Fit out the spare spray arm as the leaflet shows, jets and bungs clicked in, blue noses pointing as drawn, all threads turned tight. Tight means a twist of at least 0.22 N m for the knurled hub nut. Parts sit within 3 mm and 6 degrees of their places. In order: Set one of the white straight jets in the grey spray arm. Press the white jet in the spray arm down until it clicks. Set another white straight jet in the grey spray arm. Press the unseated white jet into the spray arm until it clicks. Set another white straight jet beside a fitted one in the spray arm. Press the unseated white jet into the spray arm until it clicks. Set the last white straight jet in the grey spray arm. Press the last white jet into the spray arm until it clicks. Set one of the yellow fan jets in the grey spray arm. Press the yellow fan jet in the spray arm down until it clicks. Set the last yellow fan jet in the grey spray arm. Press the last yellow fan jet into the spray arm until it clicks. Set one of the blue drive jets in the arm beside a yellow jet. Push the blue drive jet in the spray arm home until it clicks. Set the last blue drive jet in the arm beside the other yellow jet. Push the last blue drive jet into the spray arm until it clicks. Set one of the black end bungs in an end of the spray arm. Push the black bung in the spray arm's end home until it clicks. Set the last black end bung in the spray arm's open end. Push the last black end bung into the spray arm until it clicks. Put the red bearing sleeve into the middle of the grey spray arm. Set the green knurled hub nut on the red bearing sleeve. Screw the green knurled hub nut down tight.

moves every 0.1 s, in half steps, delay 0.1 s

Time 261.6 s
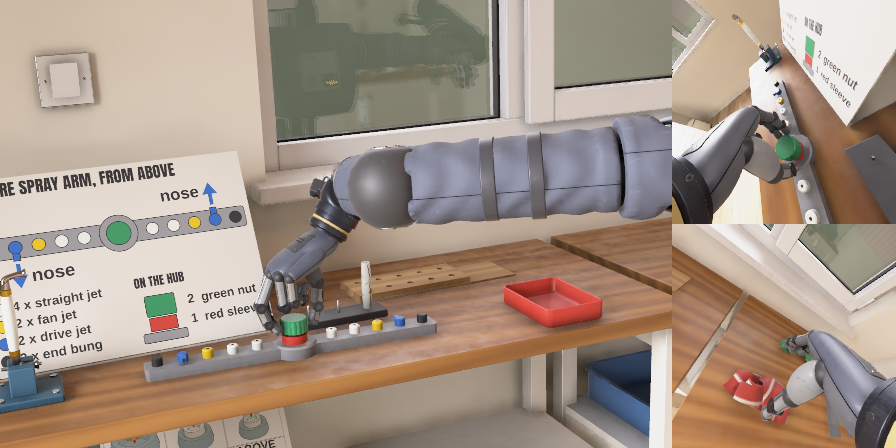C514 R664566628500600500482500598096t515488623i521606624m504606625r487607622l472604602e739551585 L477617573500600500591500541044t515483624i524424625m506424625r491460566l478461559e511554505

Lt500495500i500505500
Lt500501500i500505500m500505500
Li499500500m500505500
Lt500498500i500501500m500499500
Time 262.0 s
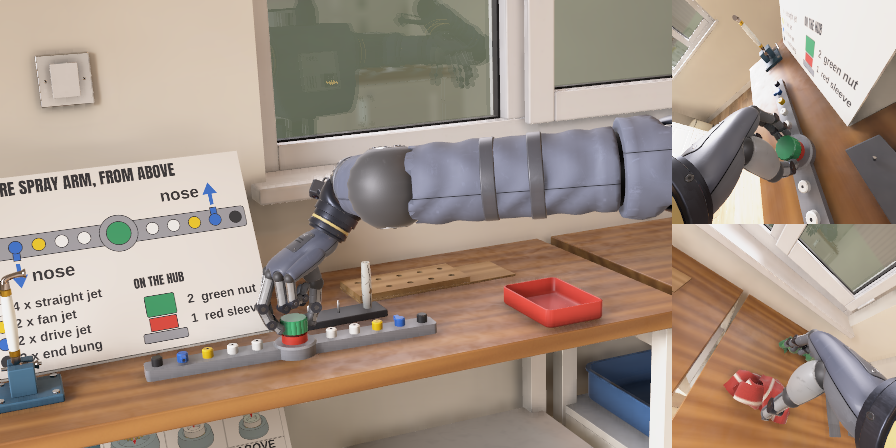C514 R664566628500600500482500598096t515488623i521606624m504606625r487607622l472604602e739551585 L476617573500600499591500541036t515481624i524429626m506429625r491460566l478461559e511554505

Lt501487498i499504499m500502499r499500499l501500499
Lt502478496i499509498m500506498r500500497l501500497
Lt501482496m500508497r500500497
L499506499i499511497m500509497r500500497l501500497
L499512499500508500500r500500497l501500498
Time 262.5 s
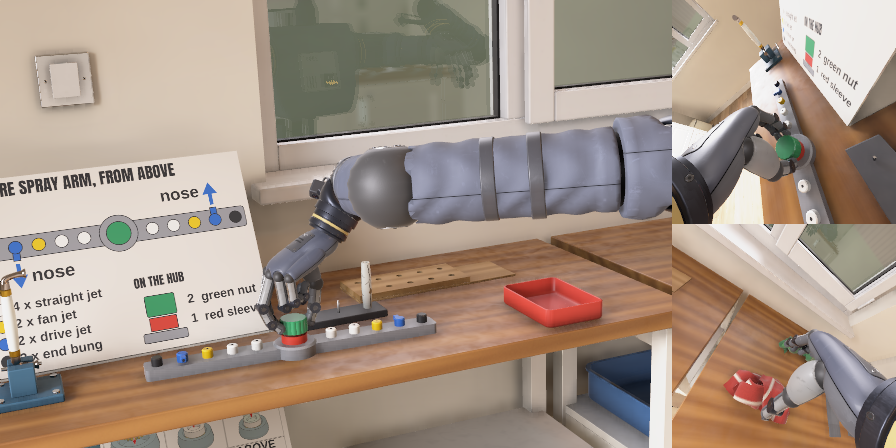C514 R664566628500600500482500598096t515488623i521606624m504606625r487607622l472604602e739551585 L476617573500600499591500541033t515478624i524429626m506429625r490460563l479461557e511554505

L497510500501542499500t502482496l500500498
L497510500501578499500t502479495i499511498m499509498r500500497l500500498
L499510499500596500500t502476494i499512497m499510497l500500498
L499510499499600499500t502475493i498513497m500510497r500499497l500499498
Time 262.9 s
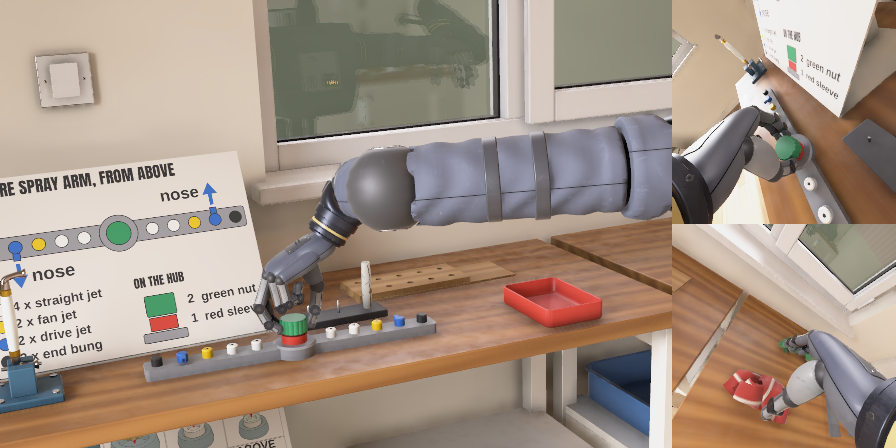C514 R664566628500600500482500598096t515488623i521606624m504606625r487607622l472604602e739551585 L476617573500600500599500512033t515478624i524430625m506431624r490460560l479461554e510553497

L499510499499598499500i498513497l500499498
L499510499500594500500
L501510499500586500500r499499499l500499499
L500510497501576499500
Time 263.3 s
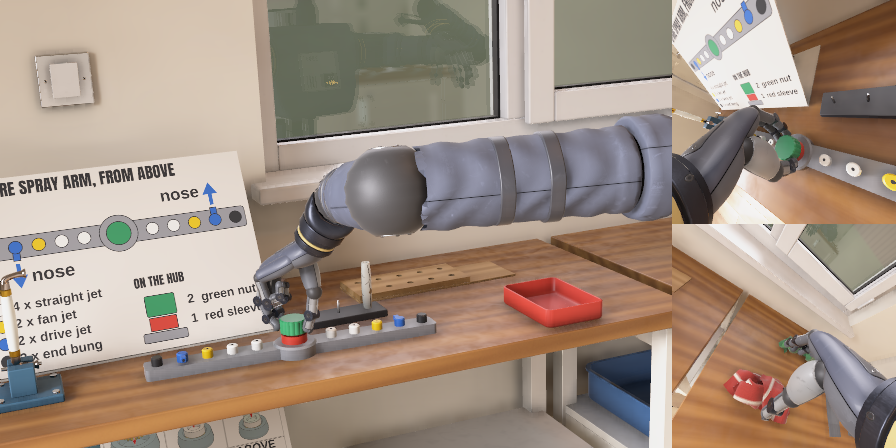C514 R664566628500600500482500598096t515488623i521606624m504606625r487607622l472604602e739551585 L476617573500600499582499443032t516478624i524430625m506431624r491459557l479460552e510551482

L499510499501566499500
L499510499500560500500r500498499l500499499
L500510497499556499500
L501510499499554499500
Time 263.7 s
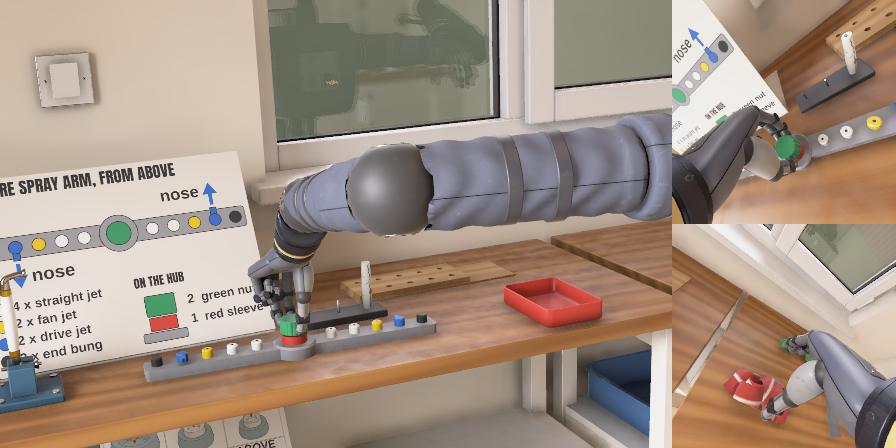C514 R664566628500600500482500598096t515488623i521606624m504606625r487607622l472604602e739551585 L476617573500600500544500410032t516477624i524430625m506431625r490458556l478459551e510549478

L500510500500556500500
L500510497500560500500
L500512497499566499500
L499512499497572500500
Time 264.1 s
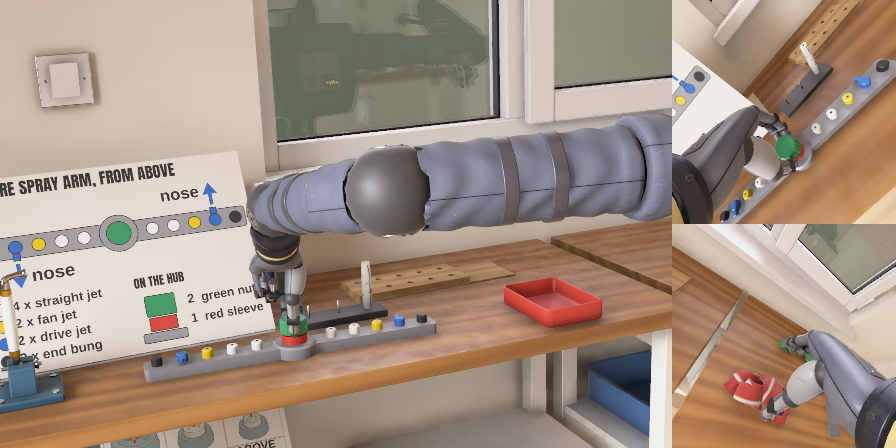C514 R664566628500600500482500598096t515488623i521606624m504606625r487607622l472604602e739551585 L476617573500600500504500400032t516477624i524430625m506430625r490457556l478458551e510550481

L499510499499582499500e498512574
L501510499499584499500t500482496i499511498m500508498
L500506500500554500500t500494499i500504499m500503499
L501502499500520500500t500501500i500499500m500499500
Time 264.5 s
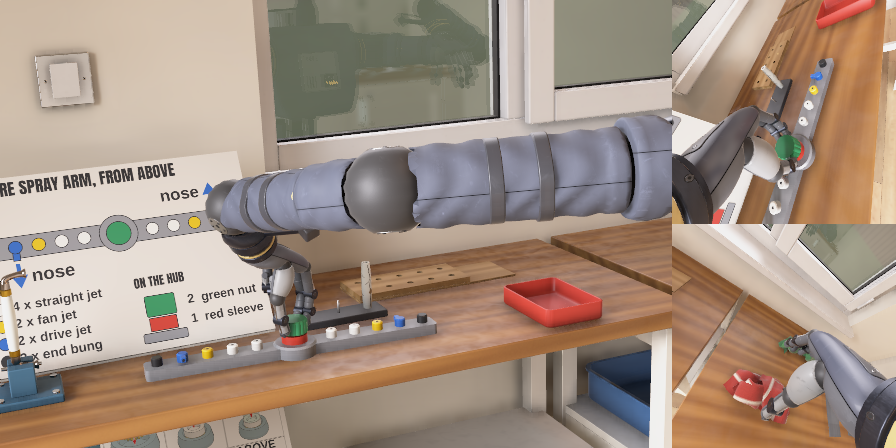C514 R664566628500600500482500598096t515488623i521606624m504606625r487607622l472604602e739551585 L476617573500600500448500414032t516477624i524430625m506430625r490457556l478458551e510553496

L501500499t500502500i500497500m500498500
L501498499497494500500t500503500i500497500m500497500
L501498499497462500500t500503500i500496500m500496500
L500498500500430500500t500503500
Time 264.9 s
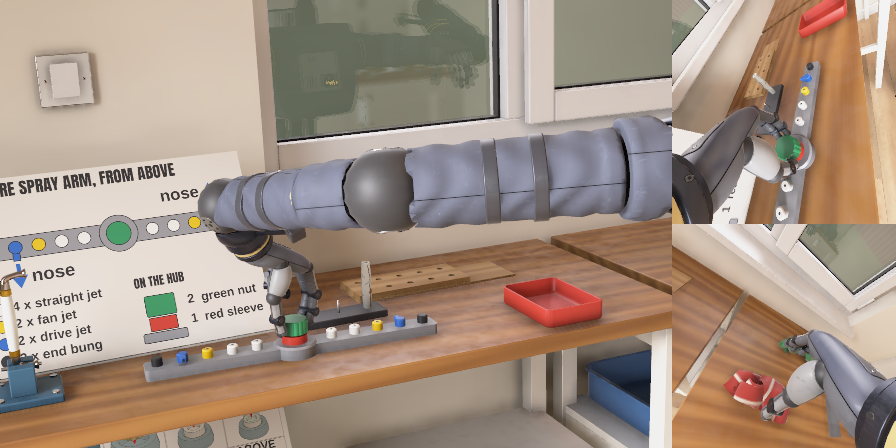C514 R664566628500600500482500598096t515488623i521606624m504606625r487607622l472604602e739551585 L476617573500600499443499418038t516480624i524427625m506428625r490457556l478458551e510554498

L500498497501420501500r500501501l500501501
L501498499501426501500t500501500m500499500r500501502
L501498501500434500500m500499500r500502506l501502505
L501500501500440500500r500501504l501501504
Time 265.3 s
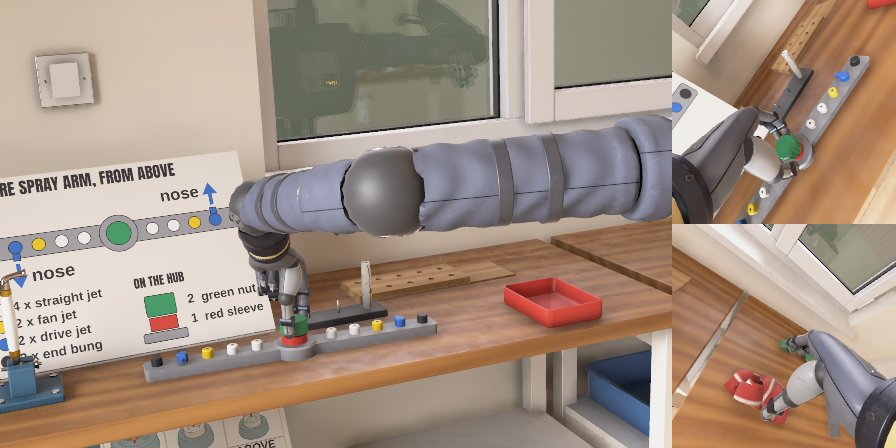C514 R664566628500600500482500598096t515488623i521606624m504606625r487607622l472604602e739551585 L476617573500600499493499400044t516483624i524424625m506425625r490458557l478459551e510551483

L500500500500444500500r500501507l501501506
L500500500500446500500r500501505
L500500500500446500500r500501503l501501503
L500500500500444500500r500500501l500500502
